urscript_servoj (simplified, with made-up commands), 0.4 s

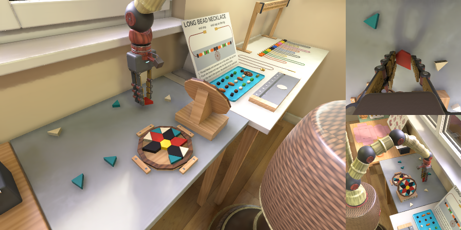R joints -36 37 29 74 0 39 9, 567 387 813, 0 0 -100, 45 -89 0, 36. Torso joints 223. Camera 7 527 1202, 69 -33 -64, -39 -92 5
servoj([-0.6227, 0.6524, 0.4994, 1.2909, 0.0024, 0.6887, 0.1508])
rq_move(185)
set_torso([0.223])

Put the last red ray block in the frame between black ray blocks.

servoj([-0.6681, 0.5783, 0.5407, 1.3814, 0.0049, 0.6365, 0.4884])
rq_move(190)
